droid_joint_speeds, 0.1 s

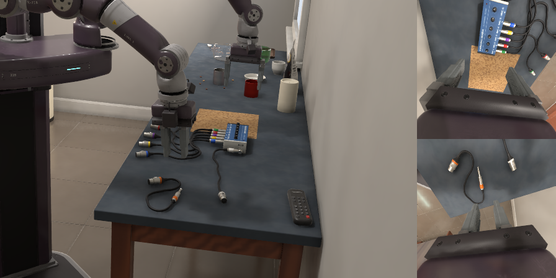R joints -34 67 5 49 4 54 83, 533 147 148, 4 10 -99, 77 63 9, 32. L joints 67 42 14 83 0 42 69, 244 614 181, 0 0 -100, -70 -71 1, 94. Torso joints 744. Camera 1598 -658 701, -71 60 -36, 62 78 8

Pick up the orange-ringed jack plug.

[0.00, 0.06, -0.10, 0.05, 0.00, 0.00, 0.00, 0.66, 0.00, -0.04, 0.07, -0.04, 0.00, 0.01, 0.00, 0.00, -0.072]
